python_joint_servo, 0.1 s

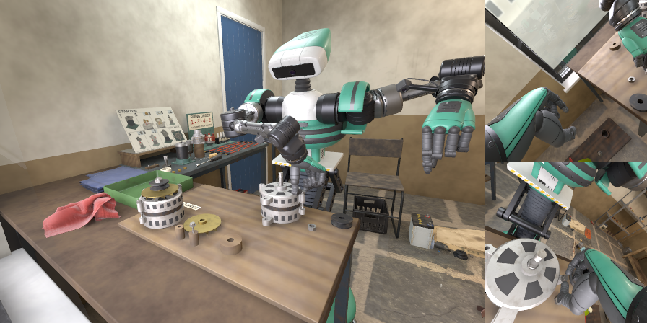R joints 92 -8 -85 55 117 -97 -99, 410 142 100, 1 0 -100, -96 28 -1, 6, tips 18 32 106, 18 62 108, 7 43 74, -9 41 66, -21 39 60. L joints 62 116 -47 123 108 -53 0, 399 417 221, 0 1 -100, -98 21 0, 19, tips 15 -23 124, 15 -71 125, 6 -44 74, -10 -40 66, -21 -39 60. Torso joints 228. Base. Camera 1018 360 371, -79 -56 -25, -57 82 -5
right.servo_j([1.599, -0.141, -1.484, 0.953, 2.048, -1.701, -1.728])
right.gripper.move(0.006)
right.move_thumb(0.018, 0.032, 0.106)
right.move_index(0.018, 0.062, 0.108)
right.move_middle(0.007, 0.043, 0.074)
right.move_ring(-0.009, 0.041, 0.066)
right.move_little(-0.021, 0.039, 0.060)
left.servo_j([1.090, 2.031, -0.819, 2.140, 1.877, -0.930, 0.004])
left.gripper.move(0.019)
left.move_thumb(0.015, -0.023, 0.124)
left.move_index(0.015, -0.071, 0.125)
left.move_middle(0.006, -0.044, 0.074)
left.move_ring(-0.010, -0.040, 0.066)
left.move_little(-0.021, -0.039, 0.060)
torso.move(0.228)
base.move(0.000, 0.000, 0.000)

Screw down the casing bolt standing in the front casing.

right.servo_j([1.595, -0.139, -1.481, 0.954, 2.052, -1.697, -1.711])
right.gripper.move(0.000)
right.move_thumb(0.018, 0.035, 0.106)
right.move_index(0.019, 0.057, 0.108)
right.move_ring(-0.010, 0.041, 0.066)
left.move_ring(-0.010, -0.040, 0.065)
